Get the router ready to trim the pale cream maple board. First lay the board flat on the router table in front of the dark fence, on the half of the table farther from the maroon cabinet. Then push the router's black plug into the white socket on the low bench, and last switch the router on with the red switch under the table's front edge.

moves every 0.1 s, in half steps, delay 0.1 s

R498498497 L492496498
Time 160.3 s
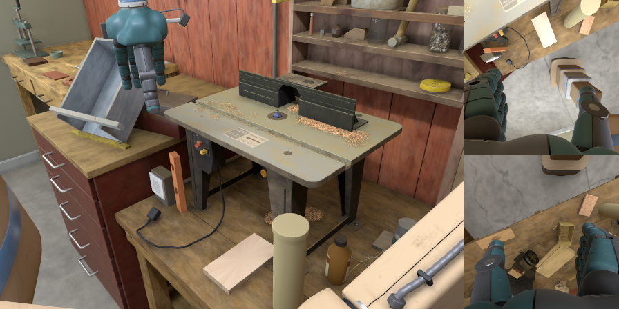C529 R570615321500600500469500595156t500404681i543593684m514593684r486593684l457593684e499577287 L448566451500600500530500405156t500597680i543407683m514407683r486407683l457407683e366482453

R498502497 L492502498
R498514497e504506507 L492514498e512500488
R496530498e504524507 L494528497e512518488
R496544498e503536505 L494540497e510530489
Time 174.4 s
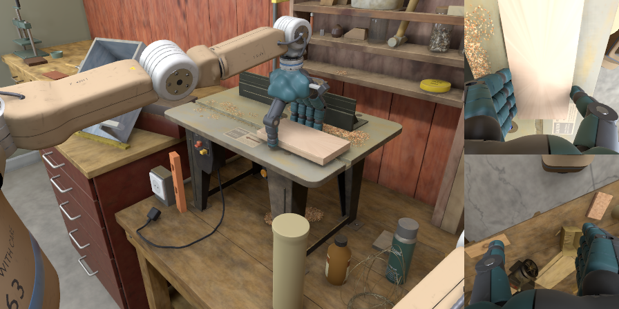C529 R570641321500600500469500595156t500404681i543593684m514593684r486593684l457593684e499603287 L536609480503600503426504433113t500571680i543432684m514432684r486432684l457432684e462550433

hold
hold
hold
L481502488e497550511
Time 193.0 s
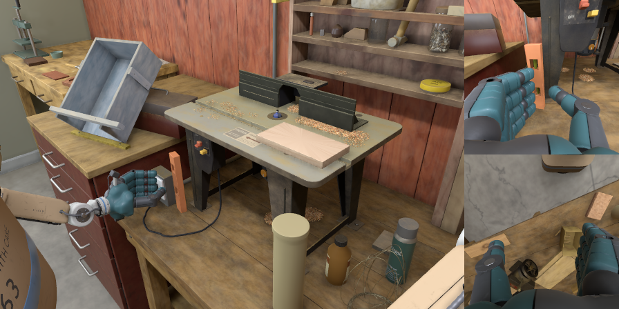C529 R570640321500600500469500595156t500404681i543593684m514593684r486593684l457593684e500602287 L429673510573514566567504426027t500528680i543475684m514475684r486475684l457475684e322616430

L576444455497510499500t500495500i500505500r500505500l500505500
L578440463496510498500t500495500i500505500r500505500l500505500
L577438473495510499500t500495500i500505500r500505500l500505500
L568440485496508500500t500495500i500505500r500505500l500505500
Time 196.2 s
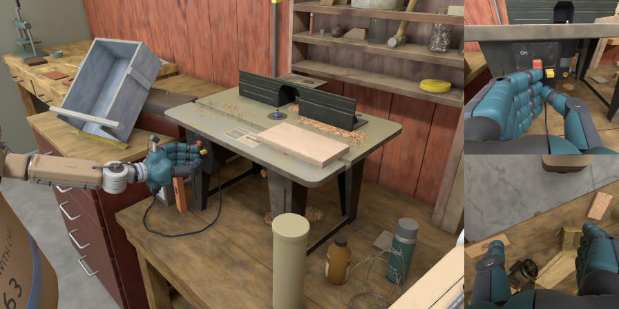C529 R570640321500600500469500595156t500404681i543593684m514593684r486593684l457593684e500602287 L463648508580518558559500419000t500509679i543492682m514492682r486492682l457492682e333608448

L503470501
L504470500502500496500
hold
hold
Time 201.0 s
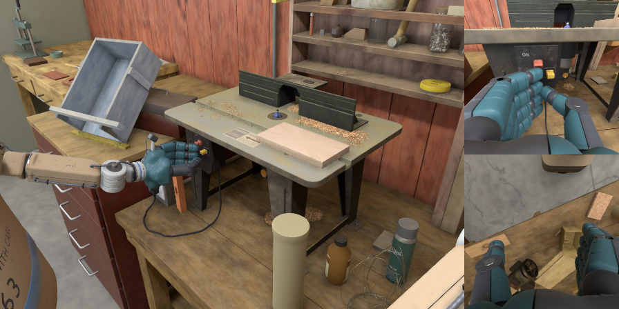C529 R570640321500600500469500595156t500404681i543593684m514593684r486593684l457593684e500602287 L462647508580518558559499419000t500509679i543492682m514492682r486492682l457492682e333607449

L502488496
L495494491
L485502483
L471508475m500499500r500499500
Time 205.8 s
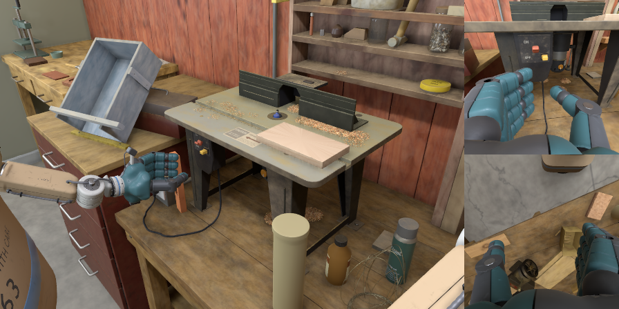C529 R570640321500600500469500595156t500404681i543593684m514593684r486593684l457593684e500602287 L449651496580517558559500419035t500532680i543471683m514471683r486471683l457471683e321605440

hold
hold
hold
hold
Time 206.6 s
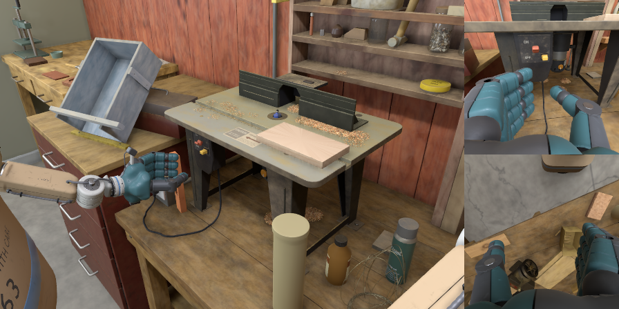C529 R570640321500600500469500595156t500404681i543593684m514593684r486593684l457593684e500602287 L449651496580517558559500419035t500532680i543471683m514471683r486471683l457471683e321605440

hold
hold
hold
hold
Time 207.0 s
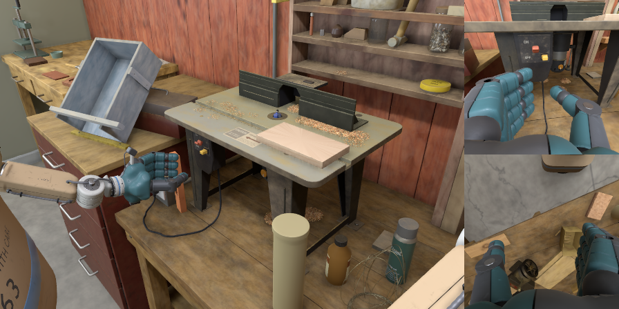C529 R570640321500600500469500595156t500404681i543593684m514593684r486593684l457593684e500602287 L449651496580517558559500419035t500532680i543471683m514471683r486471683l457471683e321605440

hold
hold
hold
hold
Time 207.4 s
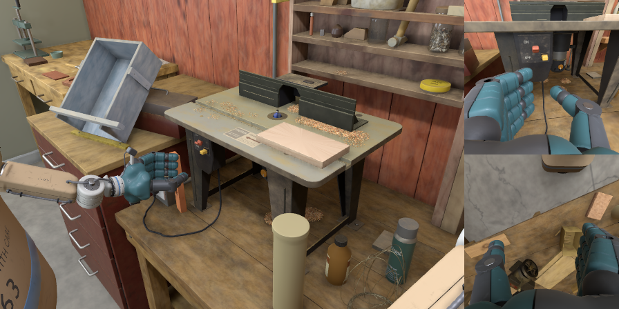C529 R570640321500600500469500595156t500404681i543593684m514593684r486593684l457593684e500602287 L449651496580517558559500419035t500532680i543471683m514471683r486471683l457471683e321605440

hold
hold
hold
hold
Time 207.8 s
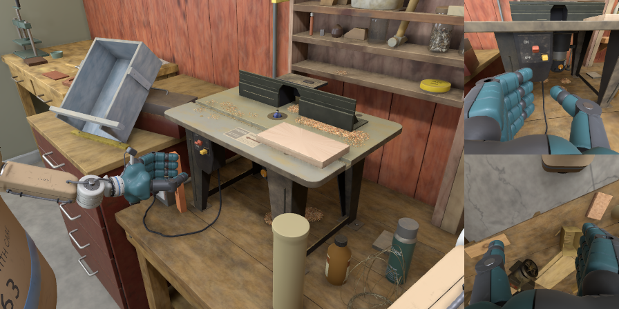C529 R570640321500600500469500595156t500404681i543593684m514593684r486593684l457593684e500602287 L449651496580517558559500419035t500532680i543471683m514471683r486471683l457471683e321605440

done
